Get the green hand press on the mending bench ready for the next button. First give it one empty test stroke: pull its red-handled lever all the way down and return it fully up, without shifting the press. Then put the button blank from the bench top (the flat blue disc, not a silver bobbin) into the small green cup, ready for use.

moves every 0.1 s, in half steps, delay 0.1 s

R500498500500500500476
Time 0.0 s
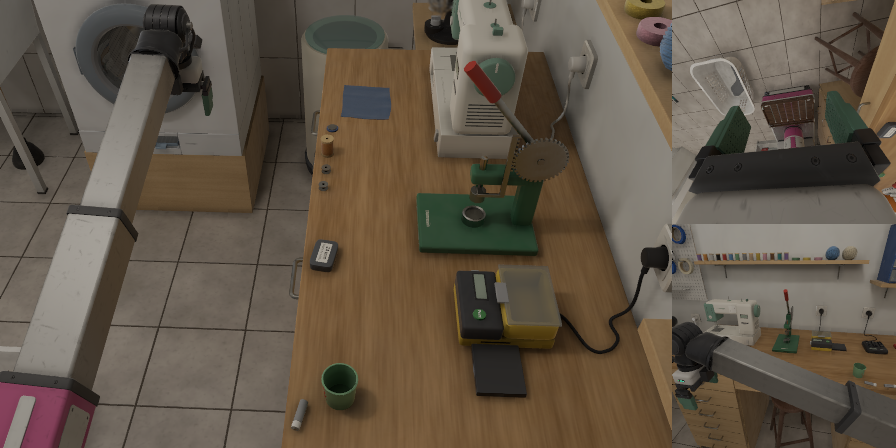C546 R420706534500600500600500494094e416665510

R512492495500506500500
R531480483502512498500
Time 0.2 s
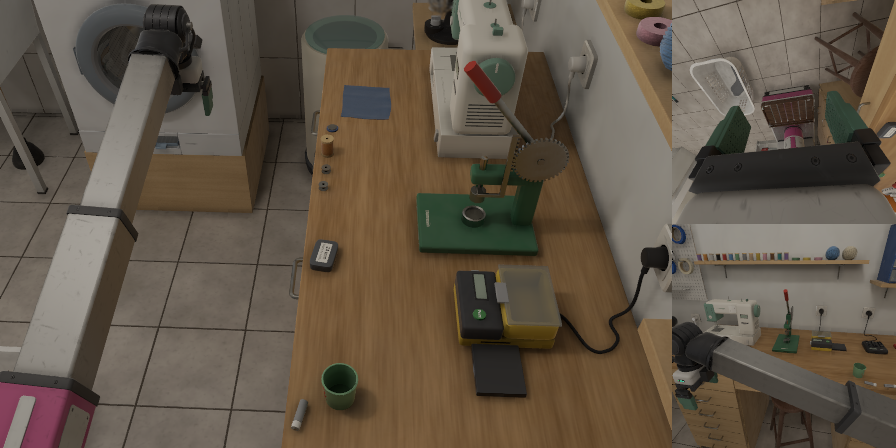C546 R420706534500600500600500494083e416665510

R555468470504522496500
R576456461506530494500
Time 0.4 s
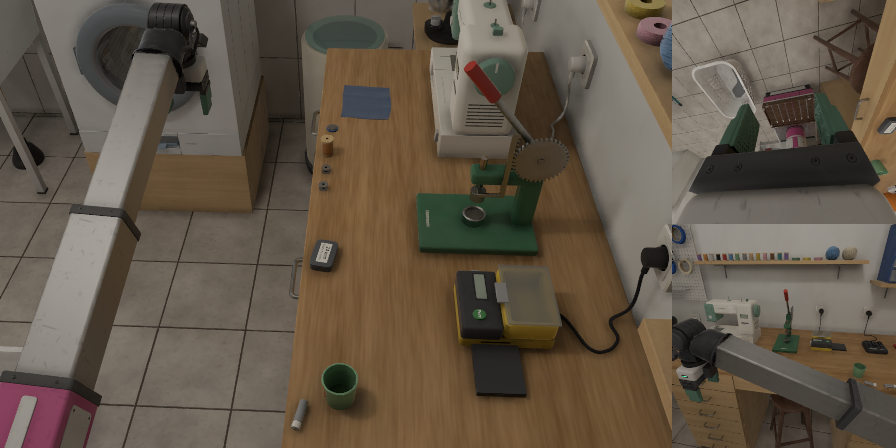C546 R423704532501600501599499489070e418663509

R588450456508536492500
R590448454508538492500
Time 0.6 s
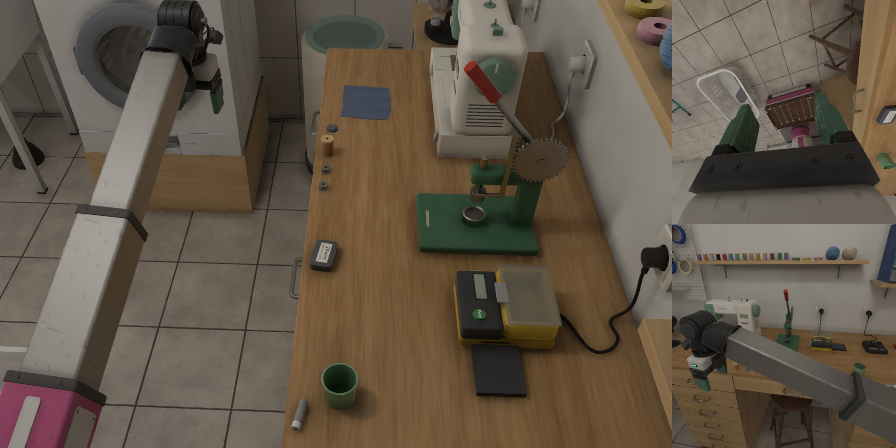C546 R432699528503600503597497477070e424660504

R588448454506538492500
R590448456506536492500
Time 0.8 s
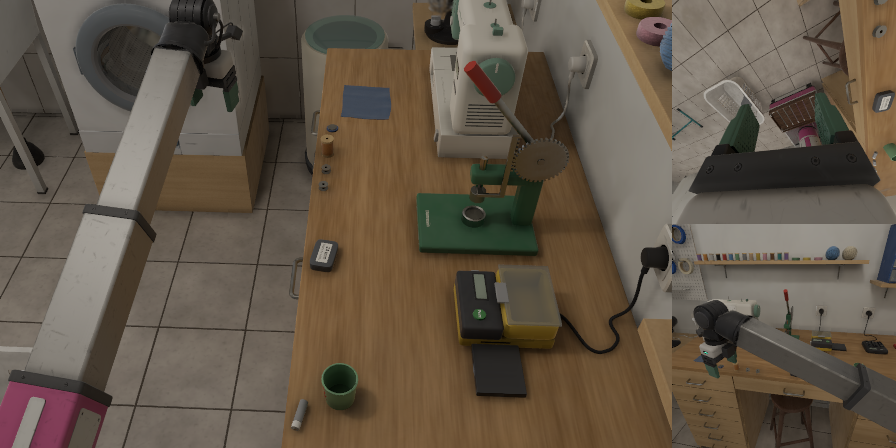C546 R441694523506600505593496464070e431655499

R590448454506536492500
R590450454506536492500
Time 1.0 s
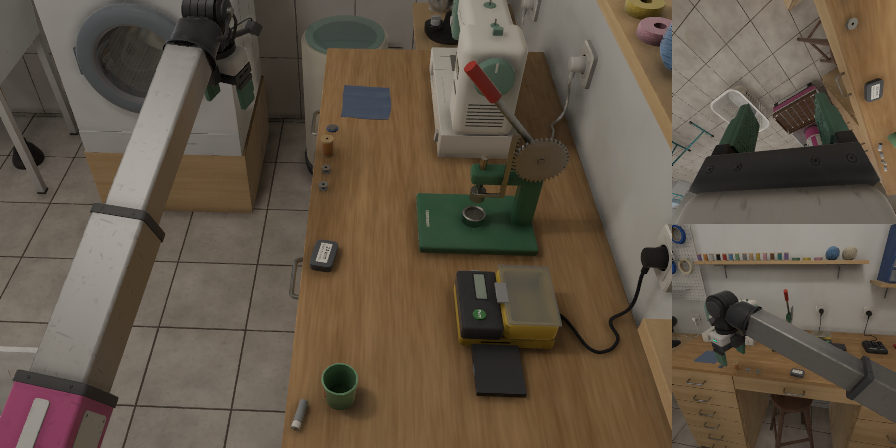C546 R450689519510599507588495453070e437651494

R588450454506536492500
R590448454506536494500
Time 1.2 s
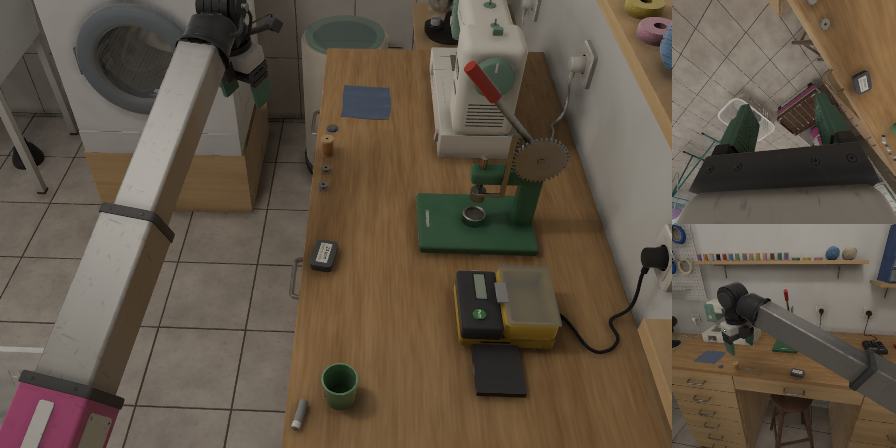C546 R459684514513599507581494442070e444647489

R590450454506538494500
R592450454506538492500
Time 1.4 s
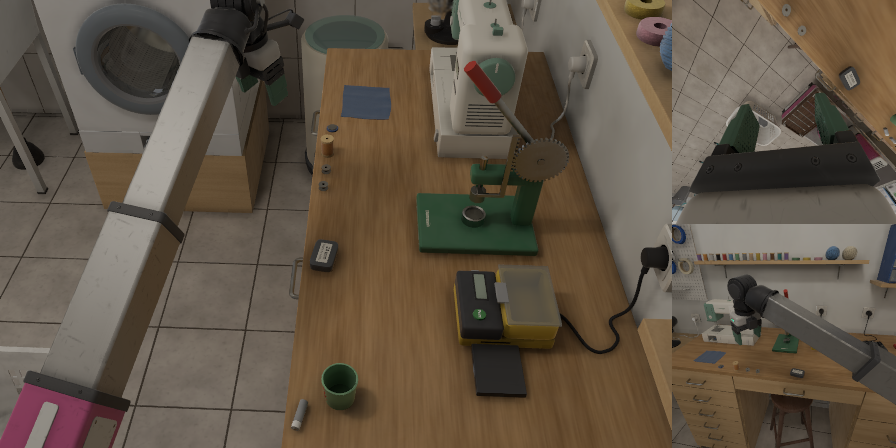C546 R468679509516598508573494431070e451642485

R592450456506536492500
R592452458506536492500
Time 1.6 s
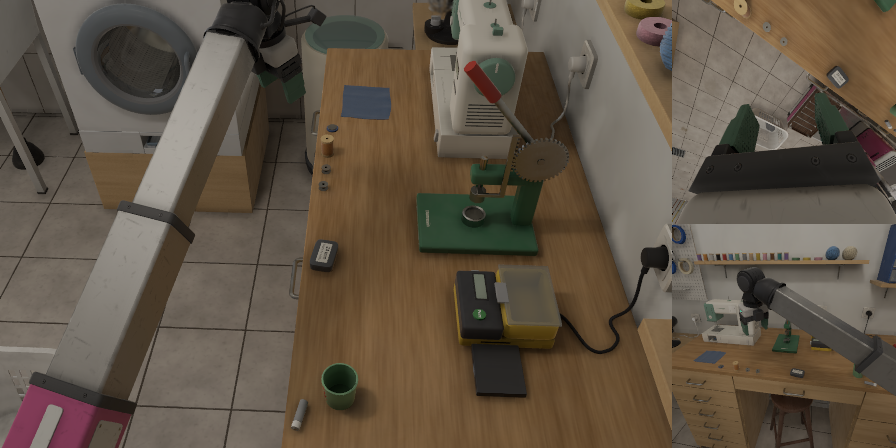C546 R478674504520598508562494422070e458638480

R594452458506536492500
R594452458504538492500
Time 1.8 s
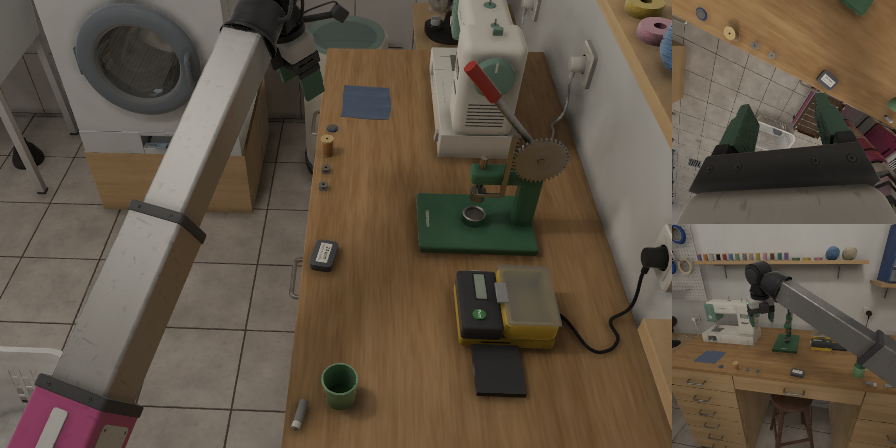C546 R487669500523597507552494415070e465634476

R596454460504538494500
R596458462504536494500
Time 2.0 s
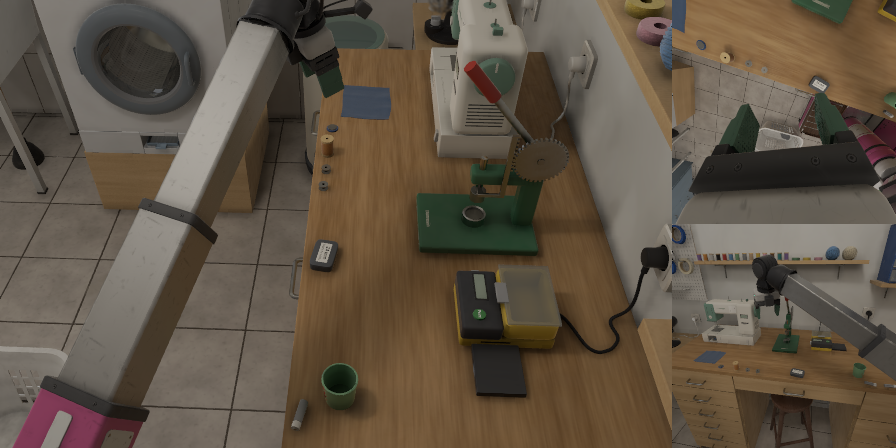C546 R497665496526596506540495408070e473630473

R600460464506536494500
R602462466506536492500
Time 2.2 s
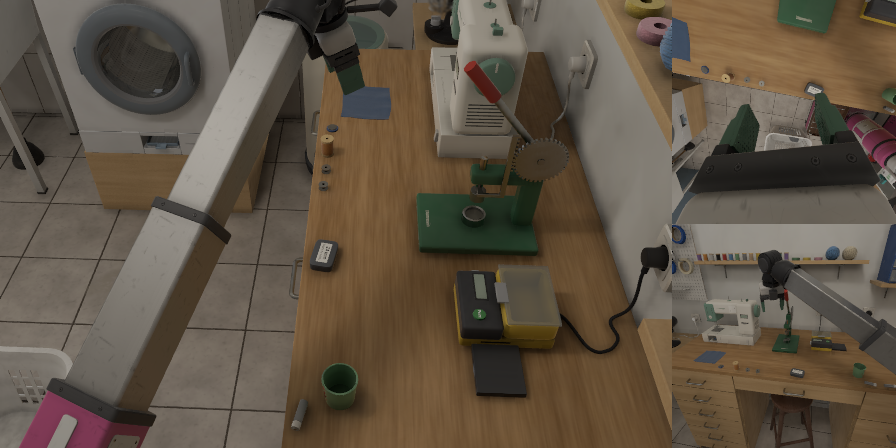C546 R507661492528596504528496404070e481626471

R601464470506538492500
R603468473504538492500
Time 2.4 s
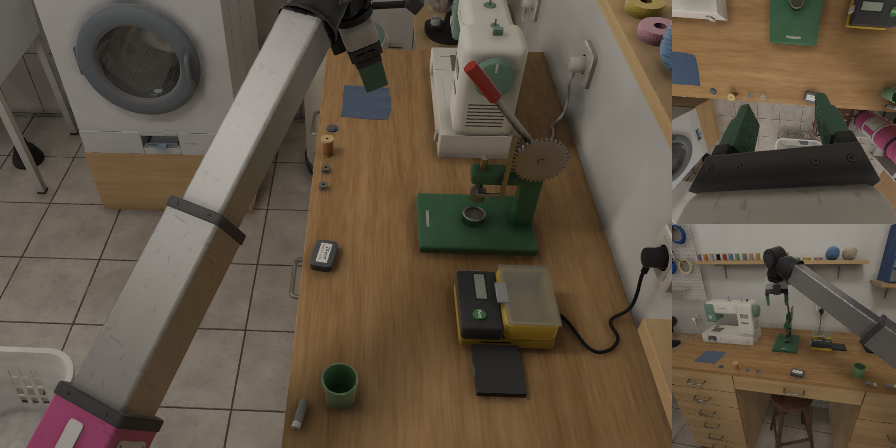C546 R517657488531595503515498401070e489623468

R597474478502530494500
R587480486502520496500
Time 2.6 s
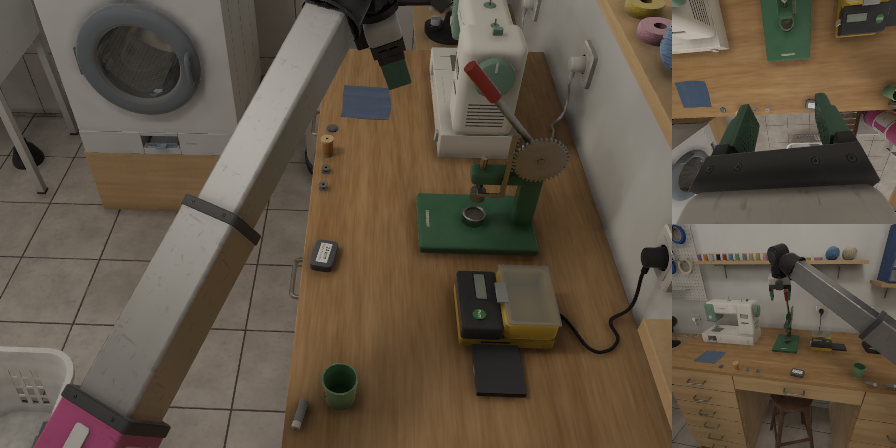C546 R528654486533594500502499400070e498620467

R568486491502510498500
R550492496
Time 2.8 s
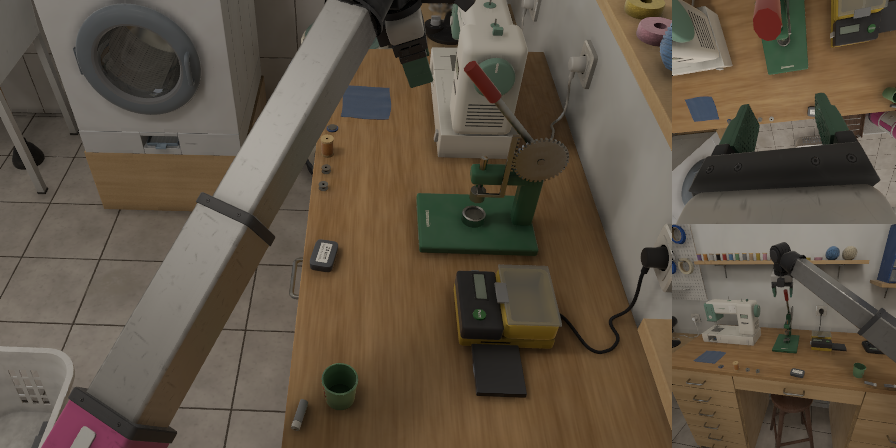C546 R537652484534594499496500400070e506619467

R530494499
hold
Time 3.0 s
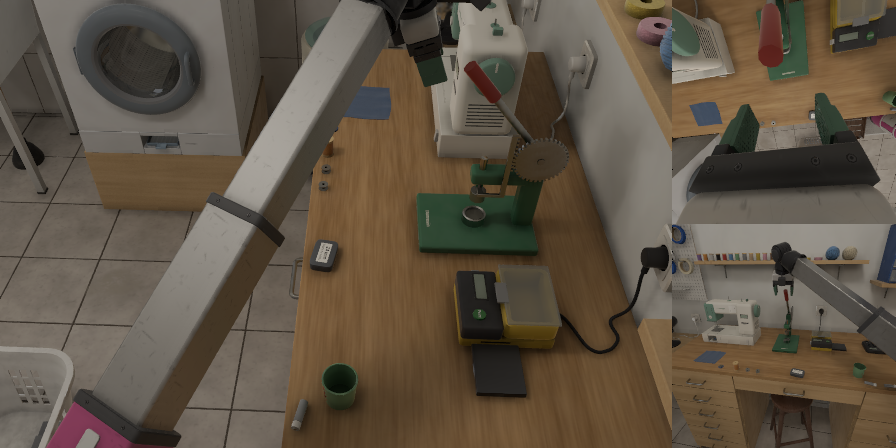C546 R541652484534594499496500400070e511618466

hold
R498498500
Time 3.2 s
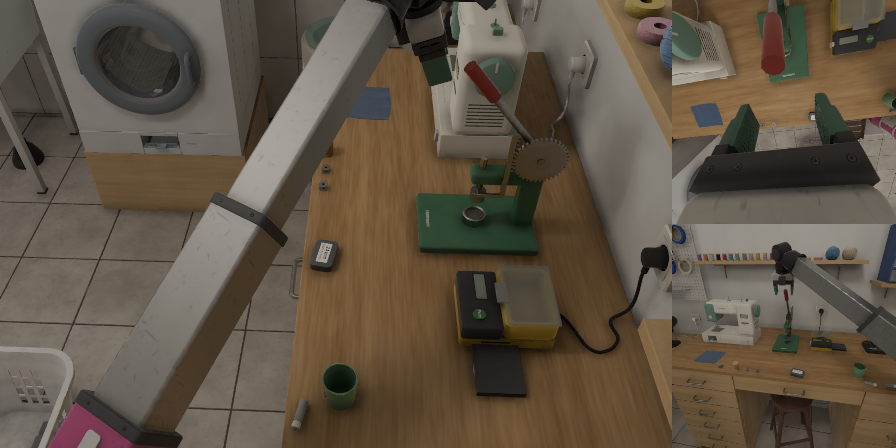C546 R542652484534594499496500400070e513617466

hold
hold
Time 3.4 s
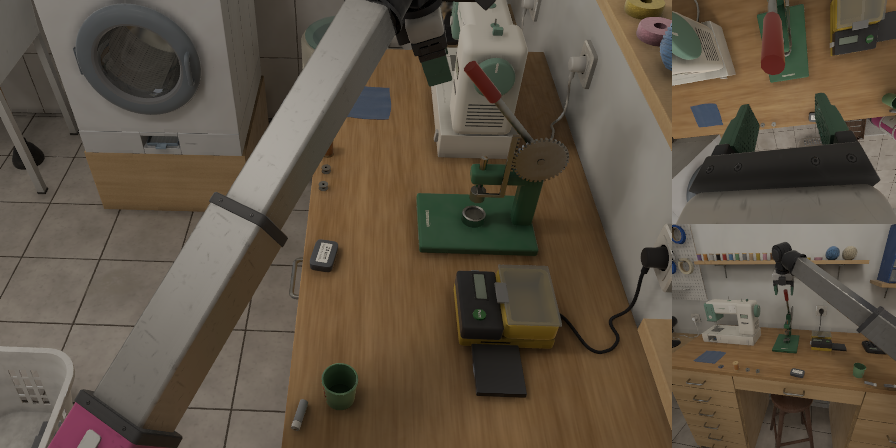C546 R542652484534594499496500400070e513618466

hold
R496496502
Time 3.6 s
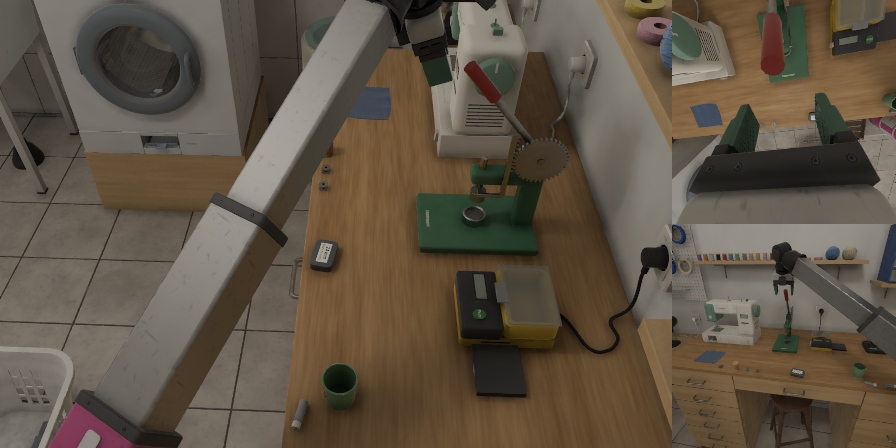C546 R542652484534594499496500400070e513618466

hold
R496496502
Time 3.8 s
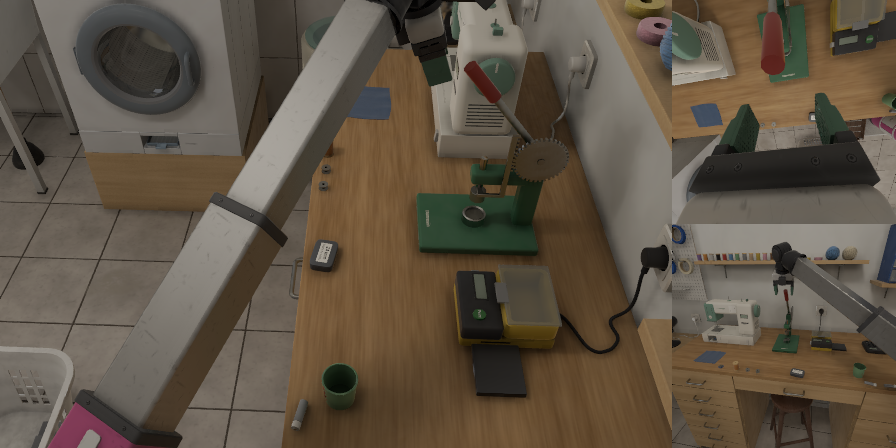C546 R542652484534594499496500400070e513618466

hold
hold
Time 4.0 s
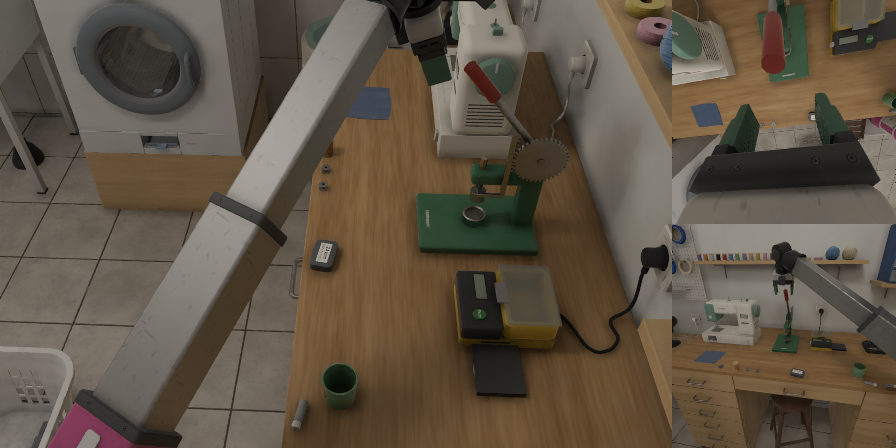C546 R542652484534594499496500400070e512617466

R502500500
R522508501500502500500
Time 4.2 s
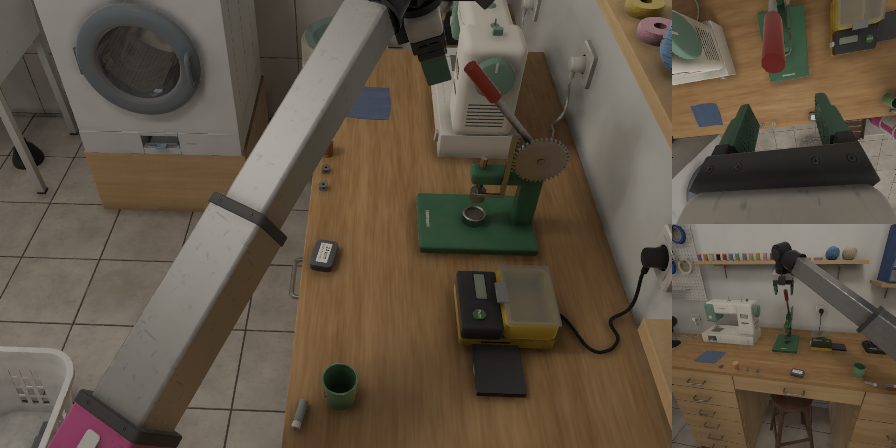C546 R542651484534594499496500400070e512617466

R544518500
R566526501
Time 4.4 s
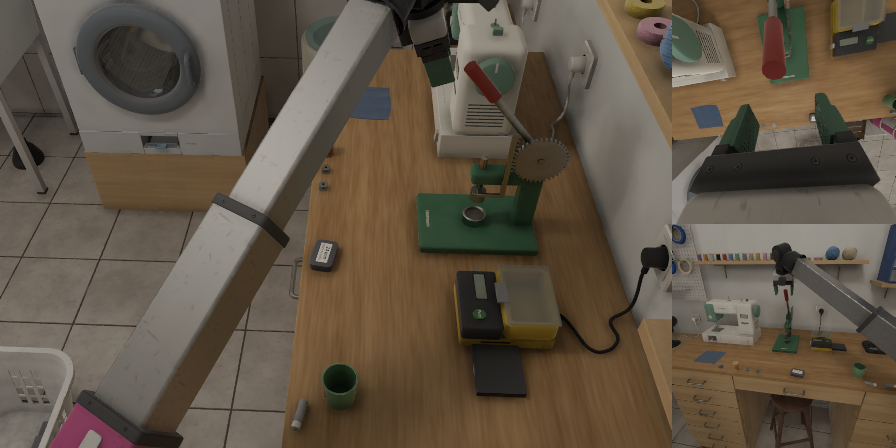C546 R545653484534594499495500400070e514618466

R574530499
R564526499
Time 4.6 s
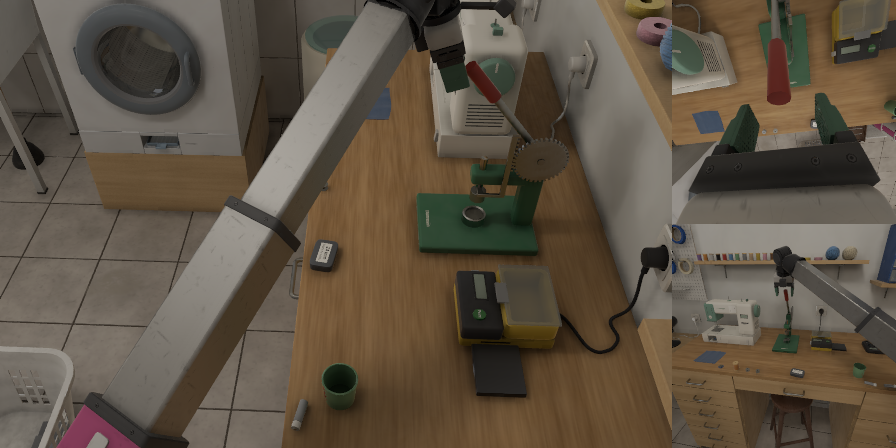C546 R552656484534594499495500400070e520620467

R542516500
R520504499
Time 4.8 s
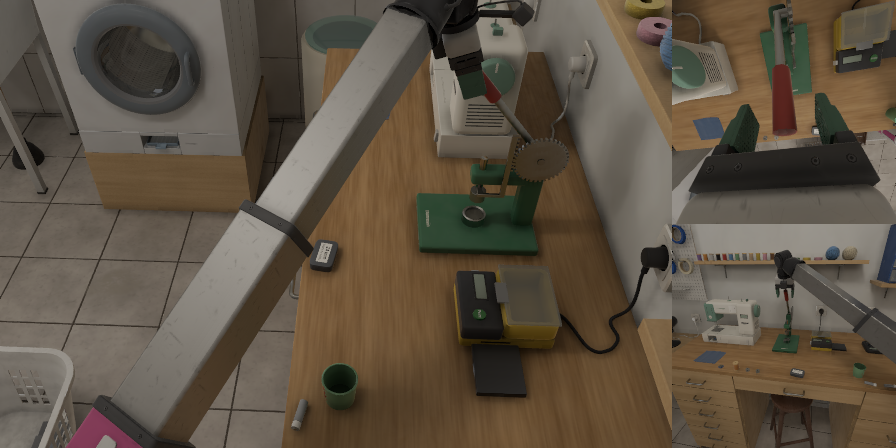C546 R558659484534594499495500400070e526623467

hold
hold
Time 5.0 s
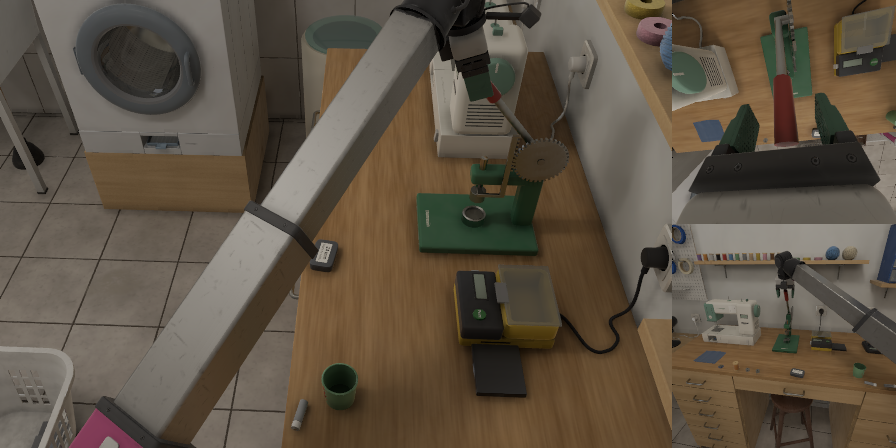C546 R560659484534594499495500400070e529624467

hold
R496498500500500500460
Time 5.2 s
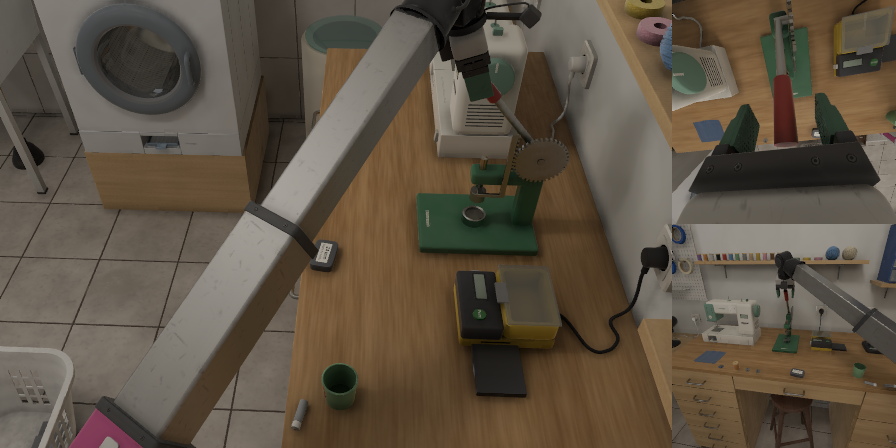C546 R560659484534594499495500400070e529624467

R498498500500500500460
R498498502500500500460
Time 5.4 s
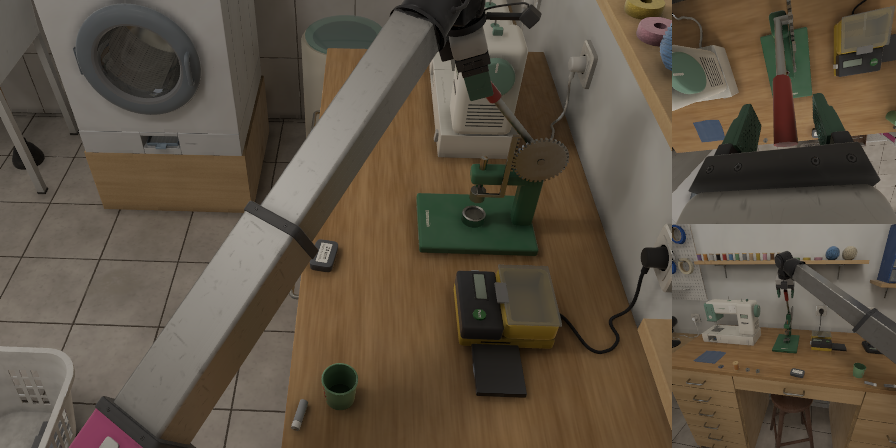C546 R560659484534594499495500400049e529624467

R498498502500500500466
hold
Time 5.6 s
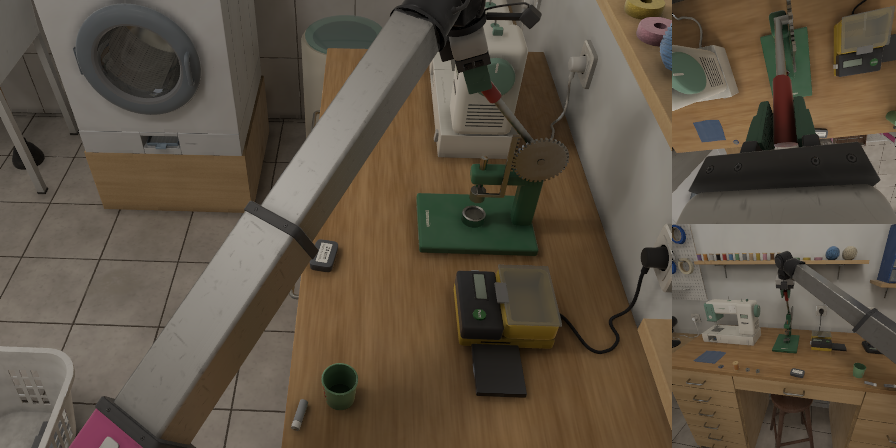C546 R560659483534594498495500400024e529624467

R498498502500500500500
hold
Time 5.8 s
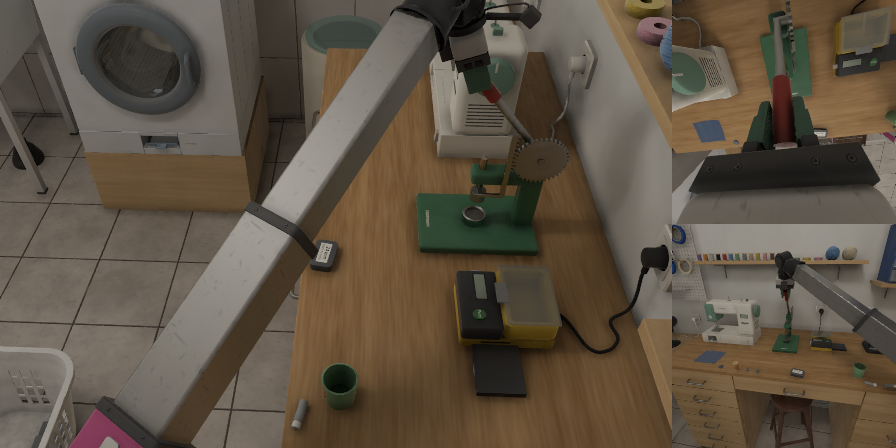C546 R560659483534594498495500400024e529624467

hold
R486510503498500490500
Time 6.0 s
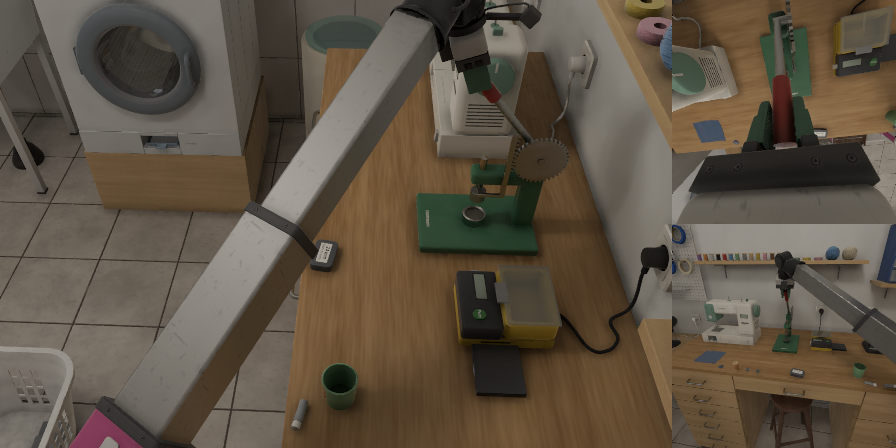C546 R560659483534594498495500400024e529624467

R472522503499500478500
R460540504498500466500
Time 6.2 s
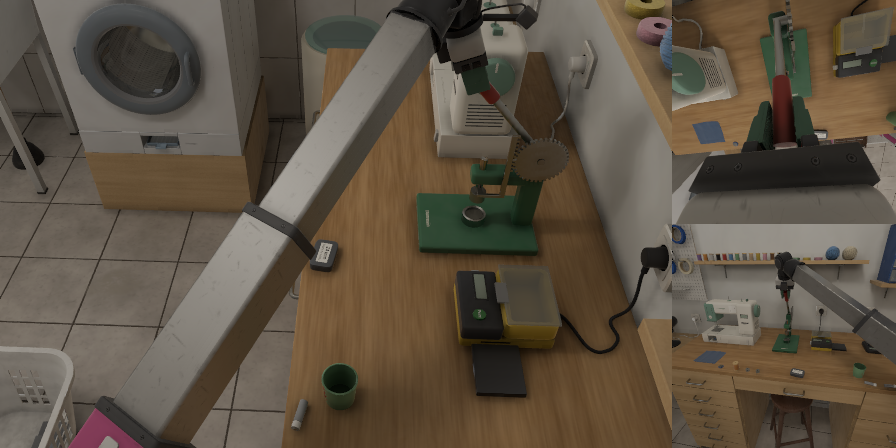C546 R558660484538592498495500400024e528625467

R456548504498500462500
R456558504498500460500
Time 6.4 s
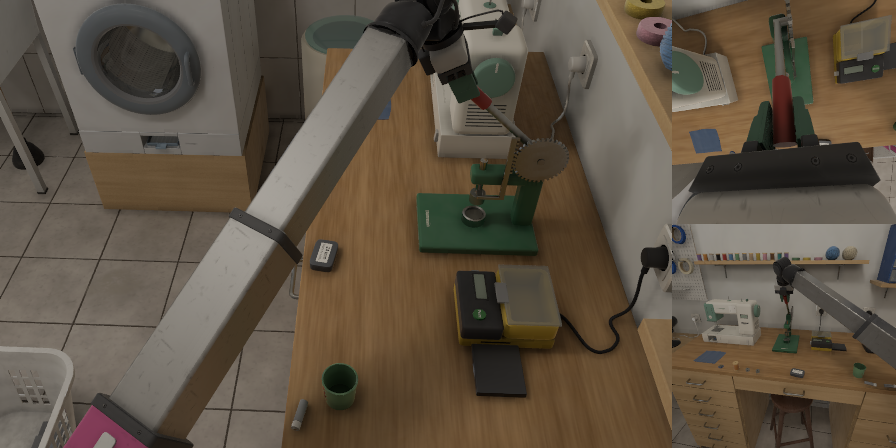C546 R555665484550587497495500400024e519631467

R460560504498500460500
R466564502498500460500
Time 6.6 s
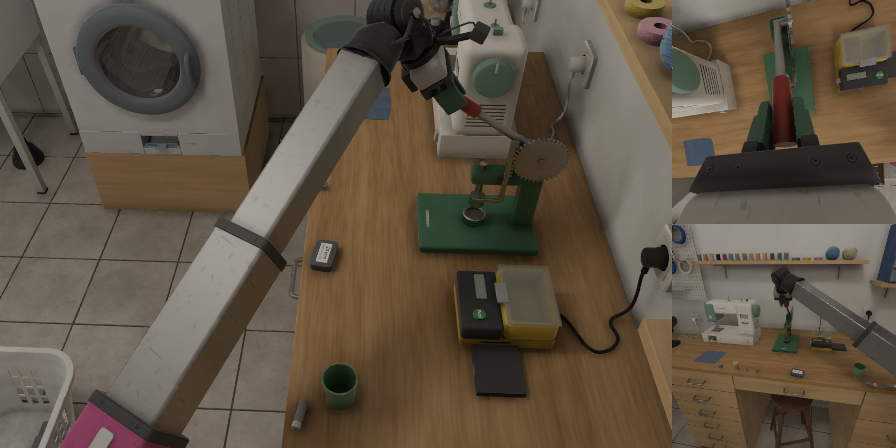C546 R551670484562579497494500400024e510639467

R470568503498500460500
R476570503498500460500
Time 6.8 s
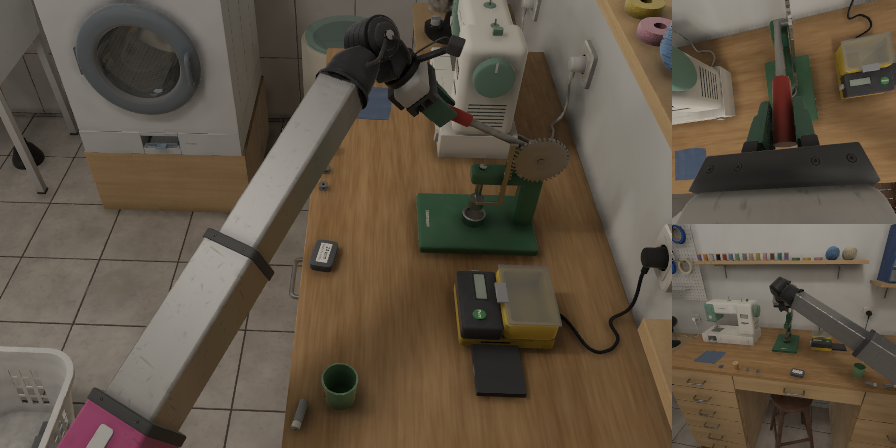C546 R548676484573568496495500400024e501649466

R480572503498500460500
R486574501498500460500
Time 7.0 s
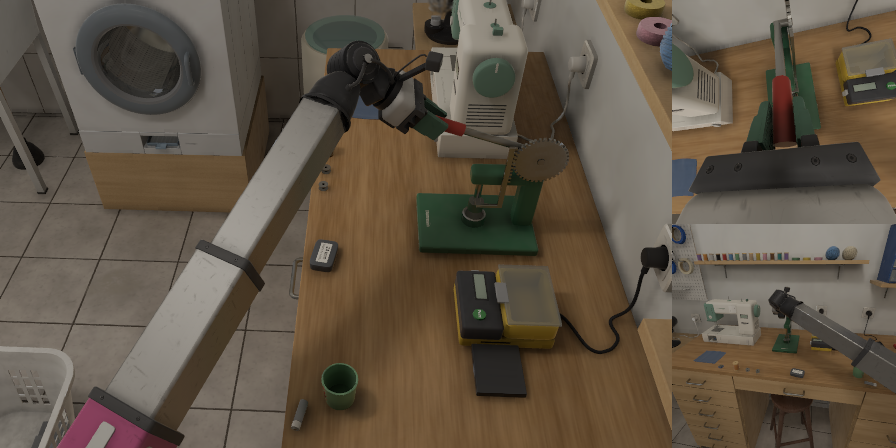C546 R545683484582557496495500400024e495661466

R492572502498500462500
R496560502497500470500
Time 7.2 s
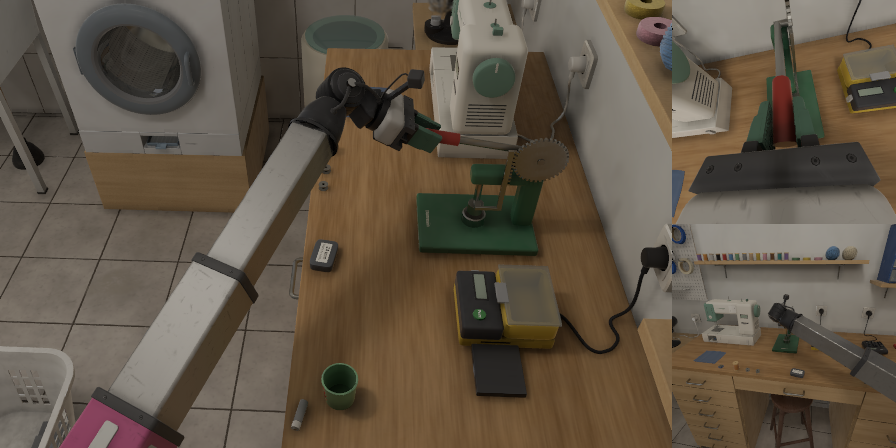C546 R544690484590544495495500400024e490672466

R500546502499500478500
R500528502
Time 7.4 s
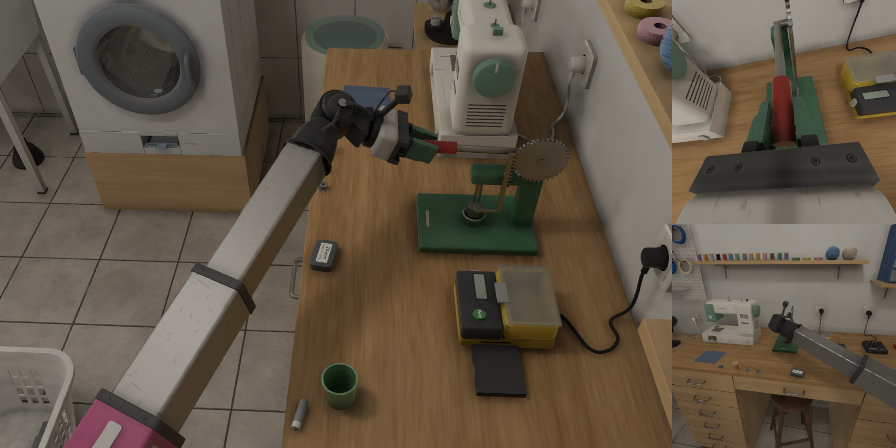C546 R544695484594534495495500400024e487683466

hold
hold
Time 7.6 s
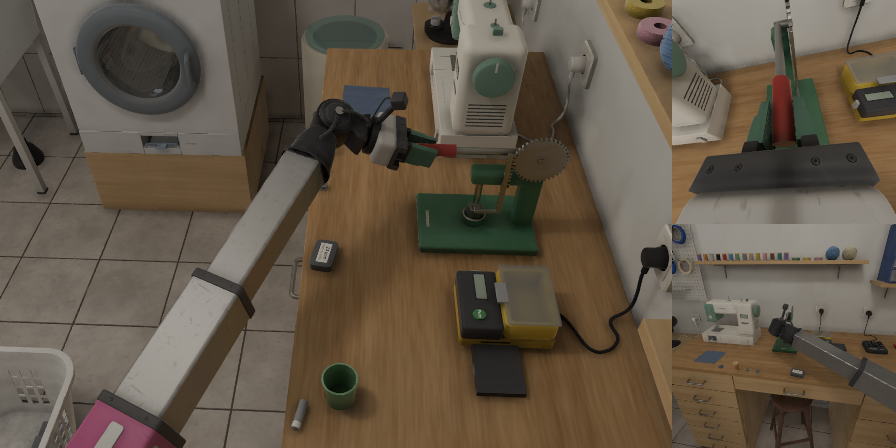C546 R544696484595531495495500400024e486687465

R500492502499500512500
R500474502501500522500
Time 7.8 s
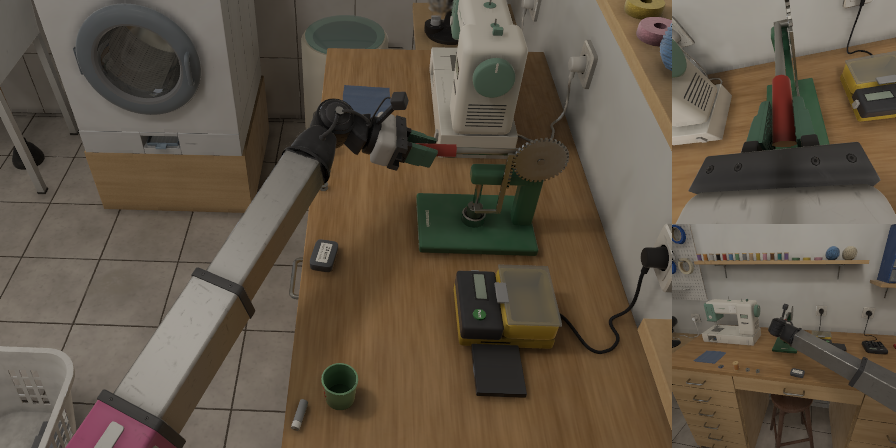C546 R544696484595531495495500400024e486687465

R502452502500500534500
R506444500502500538500
